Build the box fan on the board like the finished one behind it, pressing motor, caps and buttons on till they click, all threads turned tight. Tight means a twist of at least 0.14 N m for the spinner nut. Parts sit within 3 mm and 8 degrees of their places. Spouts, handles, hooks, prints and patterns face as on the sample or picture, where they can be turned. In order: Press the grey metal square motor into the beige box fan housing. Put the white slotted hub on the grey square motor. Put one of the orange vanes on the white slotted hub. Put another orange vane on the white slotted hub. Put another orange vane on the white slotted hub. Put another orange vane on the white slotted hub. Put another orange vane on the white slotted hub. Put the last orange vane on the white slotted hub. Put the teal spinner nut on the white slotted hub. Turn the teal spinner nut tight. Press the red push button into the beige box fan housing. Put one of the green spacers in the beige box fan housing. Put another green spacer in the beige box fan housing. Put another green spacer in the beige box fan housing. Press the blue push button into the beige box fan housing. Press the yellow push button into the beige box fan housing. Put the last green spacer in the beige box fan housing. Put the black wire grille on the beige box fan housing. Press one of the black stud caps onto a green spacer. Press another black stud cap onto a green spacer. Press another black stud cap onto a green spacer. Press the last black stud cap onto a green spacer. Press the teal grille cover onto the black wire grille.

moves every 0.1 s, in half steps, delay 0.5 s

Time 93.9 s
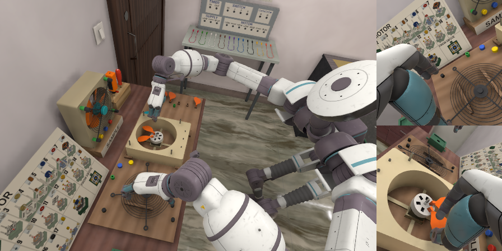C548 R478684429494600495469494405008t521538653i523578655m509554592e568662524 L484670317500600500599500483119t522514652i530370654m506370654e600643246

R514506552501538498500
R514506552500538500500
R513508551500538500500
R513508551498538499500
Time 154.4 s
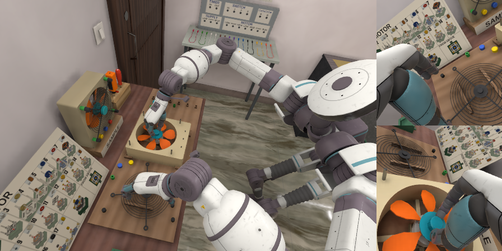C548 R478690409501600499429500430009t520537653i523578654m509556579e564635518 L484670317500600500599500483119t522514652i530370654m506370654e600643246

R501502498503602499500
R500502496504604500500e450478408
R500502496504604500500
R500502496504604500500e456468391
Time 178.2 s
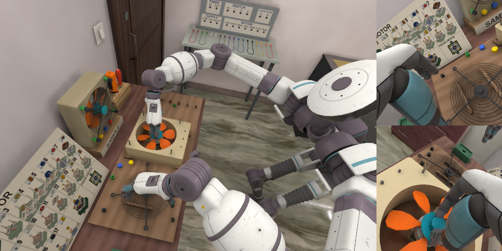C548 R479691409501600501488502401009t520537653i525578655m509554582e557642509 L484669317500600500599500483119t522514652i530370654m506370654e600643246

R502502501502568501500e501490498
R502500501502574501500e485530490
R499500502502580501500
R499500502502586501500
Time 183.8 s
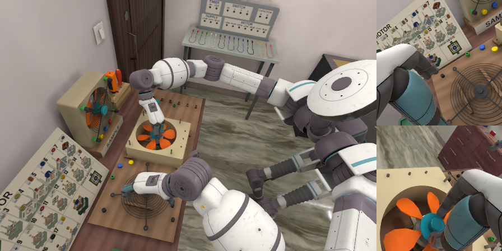C548 R479690409499600499551500414019t521530653i523586655m509554593e549653497 L484670317500600500599500483119t522514652i530370654m506370654e600643246

Rt500505500i500494500
Rt500505500i500494500
Rt500504500i501494500
Rt500504500i500498500
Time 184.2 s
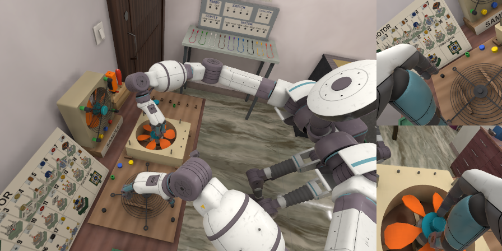C548 R479691409500600500560500420019t521530653i523586655m509554593e546654491 L484669318500600500599500483119t522514652i530370654m506370654e600643246

Rt501508498i502490497m500500499
Rt503526491i505472489m500500497
Rt505542481i508457479m500499496
Rt506546478i509454475m500500496
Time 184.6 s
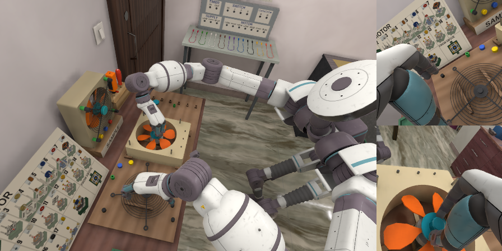C548 R479691409500600500560500420012t521535653i523580655m509554593e546654491 L484670318500600500599500483119t522514652i530370654m506370654e600643246

Rt506546478i509453475m500500496
Rm500500496
Rm500500496
Rm500500496
hold
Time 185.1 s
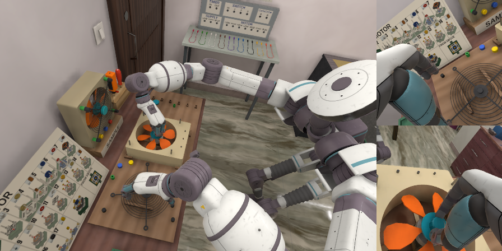C548 R479691408501600500560500420008t521538653i524578655m509554590e546654491 L484670317500600500599500483119t522514652i530370654m506370654e600643246

Rt508545478m500500496
hold
R501498498
Rm500501498
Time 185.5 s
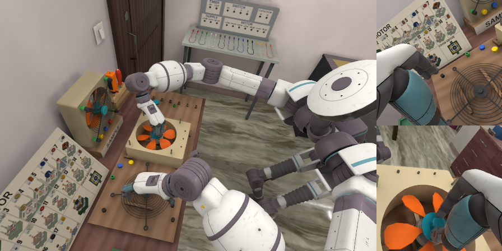C548 R479691409501600500560500420007t520538652i524578655m509554585e546654491 L484670318500600500599500483119t522514652i530370654m506370654e600643246

hold
hold
R500498500502538501500e520494541
R500498500502576501500
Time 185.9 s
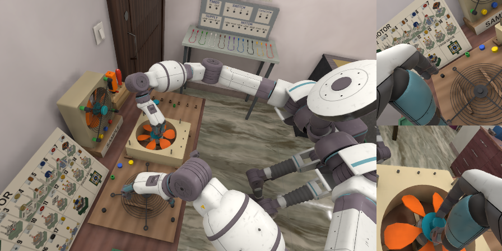C548 R479691409501600500560500420008t521538652i524578655m509554580e546654491 L484670318500600500599500483119t522514652i530370654m506370654e600643246

R501498503499592502500e548492591
R501498503499592502500
R501498503499590502500
R501500503499586502500e547478566
R501500503498582504500
R501500503501578503500
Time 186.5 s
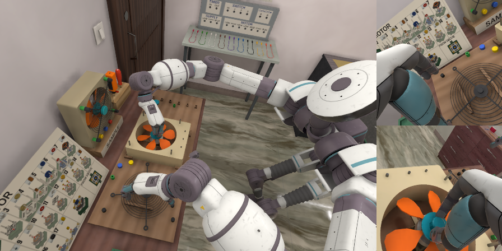C548 R479691408501600501536501407008t521538652i524578655m509555579e550653498 L484670317500600500599500483119t522514652i530370654m506370654e600643246

R499500502501576503500e519470521
R499500502501576503500
R498500504501576503500
R498500504502578501500
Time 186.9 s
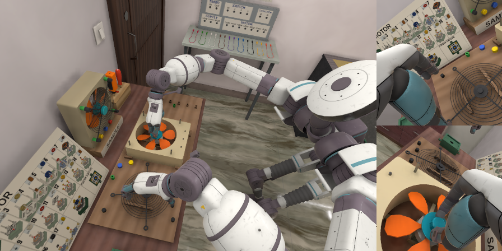C548 R479691408501600501472501404008t521538652i524578655m509555579e559650514 L484670317500600500599500483119t522514652i530370654m506370654e600643246

R499500502502580501500
R499500502502586501500
R499498502502590501500
R500498500502592501500e459476435
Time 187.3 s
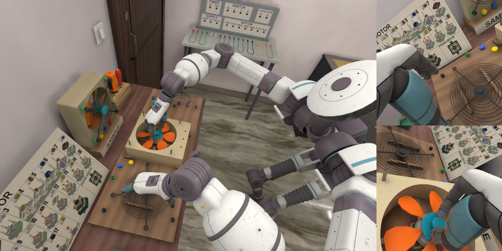C548 R479691408500600500425500434008t521538652i524578655m509555579e564644519 L484670318500600500599500483119t522514652i530370654m506370654e600643246

R500498500503592499500
R502498501503576499500
R502498501503550499500e475488452
R502498501503534499500
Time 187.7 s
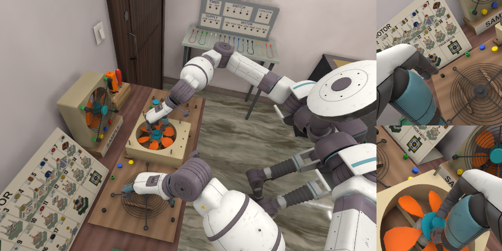C548 R479691409500600499401500488008t522538653i524578655m509555579e560641514 L484669317500600500599500483119t522514652i530370654m506370654e600643246

R502498501503528499500
R502498501503524499500
R502498501503518499500t510545478m500501500e492484480 Le500500500
R501498503501516498500e496476482
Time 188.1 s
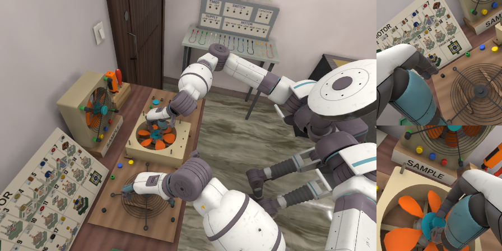C548 R479691408500600499413501549008t521538653i524578655m509555579e552638500 L484670317500600500599500483119t522514652i530370654m506370654e600643246

R503498504500514500500e496478485
R503498504500512500500
R502498501500508500500e498490495
R502498501499506497500t512546478i509454475e501486494
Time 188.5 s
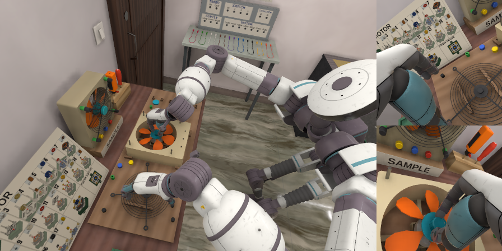C548 R479691408500600500426500567008t519538652i524578655m509555579e549637494 L484670317500600500599500483119t522514652i530370654m506370654e600643246

R503498504499506497500e500490496
Re501492498
R504498502500504500500
R504498502500506500500
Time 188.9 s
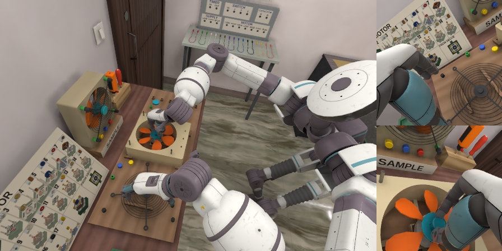C548 R479691408499600500433499574008t519538652i524578655m509556579e548633491 L484670317500600500599500483119t522514652i530370654m506370654e600643246

R502498501501506498500e500492496
R502498501499506497500t513546478i509454476e499490493
R504498502498506499500e500492496
Re500492496
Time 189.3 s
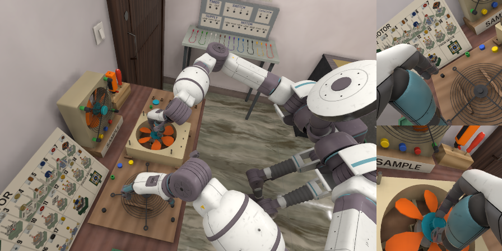C548 R479691408500600500436500577008t519538652i524578655m509556579e548631489 L484670317500600500599500483119t522514652i530370654m506370654e600643246

R504498502501504498500
R502498501501508498500e498490490
R502498501500512500500e499484488
R504498502498512499500e499484488
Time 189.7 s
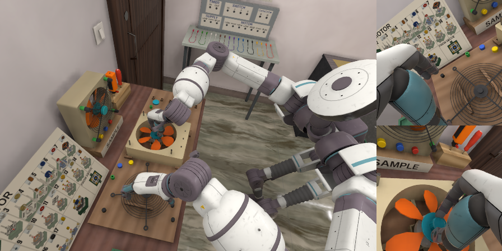C548 R479691408500600500439500579008t519538652i524578655m509556579e548630488 L484670317500600500599500483119t522514652i530370654m506370654e600642246

R504498502498508499500t513546477
R504498502499506497500e499492493
R504498502501506498500e498492490
R502498501500506500500e501488494
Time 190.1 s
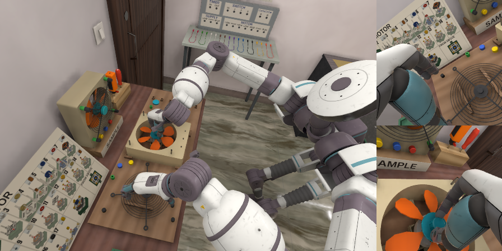C548 R479691408500600501442499581009t520538652i524578655m509556579e547629487 L484670317500600500599500483119t522514652i530370654m506370654e600643246

R502498501500506500500e501488494
R504498502498506499500
R504498502499506497500
hold
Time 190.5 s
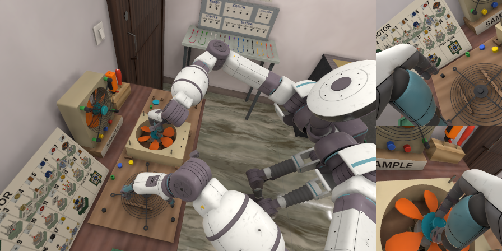C548 R479691408500600500447500585009t520538652i524578655m509556579e547626485 L484670317500600500599500483119t522514652i530370654m506370654e600643246

R504498502500506500500e501488494
hold
R502498501500498500500e499506502
Re501508507
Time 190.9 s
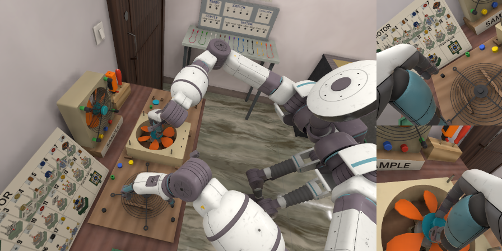C548 R479691408499600500450499587008t524538652i524578655m509556579e547624484 L484670317500600500599500483119t522514652i530370654m506370654e600643246

hold
hold
hold
R502498501500500500500
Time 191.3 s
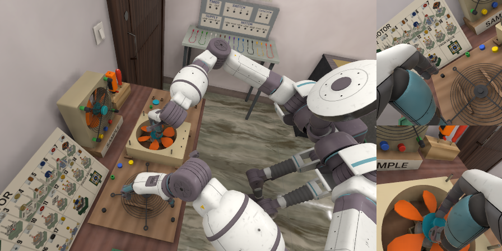C548 R479691408499600501453499588008t523538652i524578655m509556579e547623482 L484670317500600500599500483119t522514652i530370654m506370654e600642246

hold
hold
hold
Rt508541483i508458480
Rt504520494i503480493
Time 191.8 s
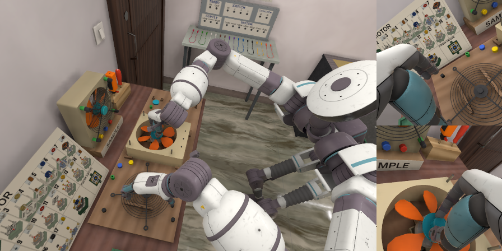C548 R479691408499600501451499587008t524538652i524578655m509556579e547624483 L484670317500600500599500483119t522514652i530370654m506370654e600643246

Rt500500499i500501500
Rt500500499
hold
Rt500501500i500500499
Rt500499500i500501500
Rt500495500i499505500m500499502
Rt499492500i499508500m500499507
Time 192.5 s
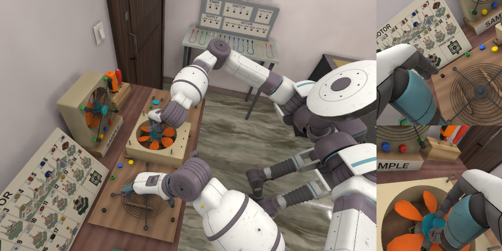C548 R479691408499600501451499587011t524536653i524579655m509556579e547624483 L484670318500600500599500483119t522514652i530370654m506370654e600643246

Rt498494501i498506500m500498509
Rt498498501i499502500m500499509
R502500501498508499500i500499500m500500507e502490496
R505498503499518497500m500500503e503474486
R514494507499516497500t500501500m499500503
R523492512e510482512
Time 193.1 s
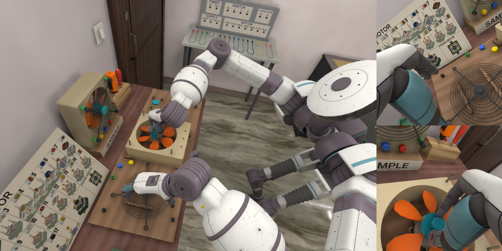C548 R479691408499600501451499587018t523531652i523585655m509555581e547624483 L484670318500600500599500483119t522514652i530370654m506370654e600643246

R538496523
R552496535
R553502537m500501500
R545508531
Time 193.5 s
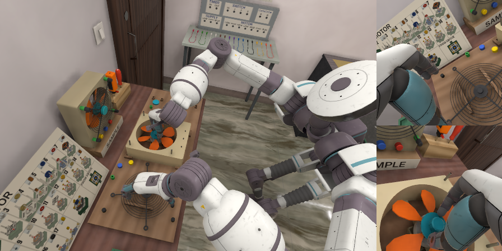C548 R480691409500600500457500590021t521529653i523587655m509554591e547622482 L484670318500600500599500483119t522514652i530370654m506370654e600643246

R530514517
R513518506e503504508
R504516496501508498500e497490487
R505510489501518498500e495474470
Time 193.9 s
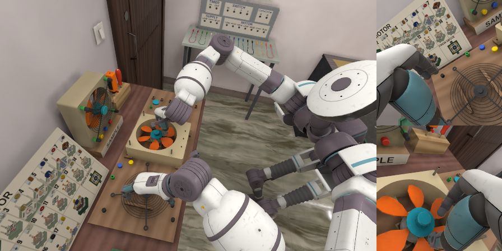C548 R488690413500600500459500591020t521529653i523587655m508554593e550619488 L484670317500600500599500483119t522514652i530370654m506370654e600643246

R506502487500522500500e493474465
R504498487500524500500e491486469
R505500489500520500500
R504502493500512500500
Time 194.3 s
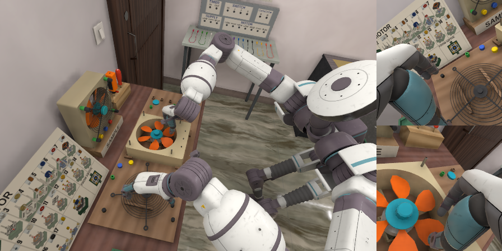C548 R494692418500600500459500591021t521529653i523587655m508554592e553621494 L484669318500600500599500483119t522514652i530370654m506370654e600643246

hold
R500500500501502498500
hold
hold
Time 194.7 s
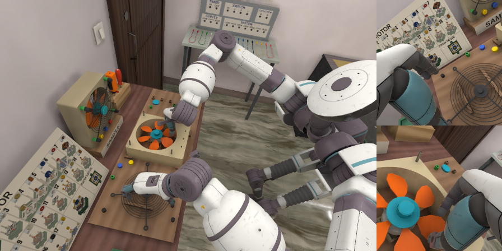C548 R495693415500600499474501596021t521529653i523587655m508554592e551617488 L484669317500600500599500483119t522514652i530370654m506370654e600643246

hold
hold
R500478500500498500500
R497456505499494502500t500501500i500499500
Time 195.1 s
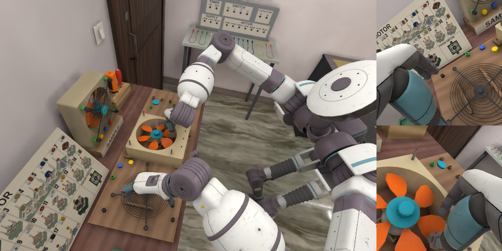C548 R496693414501600500479500598021t521529653i523587655m508554592e551617486 L484669318500600500599500483119t522514652i530370654m506370654e600643246

R489442526498482504500t500504499i500497499
R482442549498470504500t501509498i501492498m500500498e539472560
R477452564497464505500t500502500i500499500m500500501
R476464566497464505500t500506499i500495499m500500499
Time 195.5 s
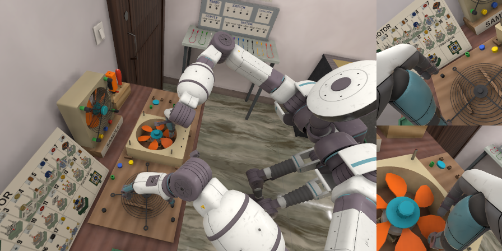C548 R496693414501600500479500598021t521529653i523587655m508554592e550617486 L484670318500600500599500483119t522514652i530370654m506370654e600643246

R474478565497464505500t499495501i499503501m500500501
R472490564497464505500m500500501e547514577
R473506563497464505500e546530579
R477520560496462504500e542558581
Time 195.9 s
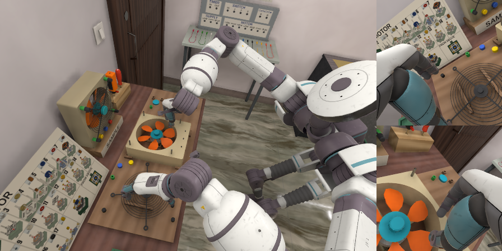C548 R493681421499600499464501593013t522535652i523582653m508554591e555612493 L484670317500600500599500483119t522514652i530370654m506370654e600643246

R479540555496462504500e540566576
R482554545493464505500
R488566532493464505500
R493574523494464504500
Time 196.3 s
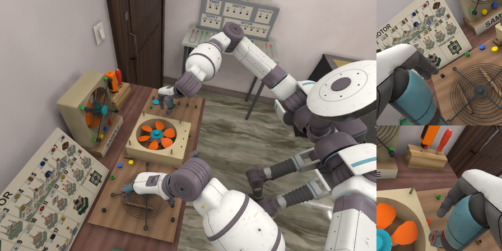C548 R487677435496600496440500580017t521532653i523584654m508554593e565613510 L484670317500600500599500483119t522514652i530370654m506370654e600643246

R495578515494466504500e533544541
R496578507494468504500e527536531
R499564502495478502500
R499544502497490501500
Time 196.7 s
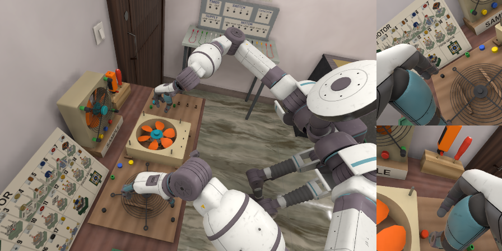C548 R483686445495600492420501560018t521531653i523585655m508554593e574625525 L484669318500600500599500483119t522514652i530370654m506370654e600643246

R500524500
R501508498
hold
hold
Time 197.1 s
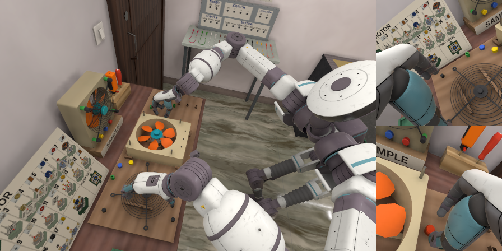C548 R482702448495599488408500539018t521531653i523585655m508554593e580634534 L484669318500600500599500483119t522514652i530370654m506370654e600643246

R498510499
R496518498
R496520498
R498516499
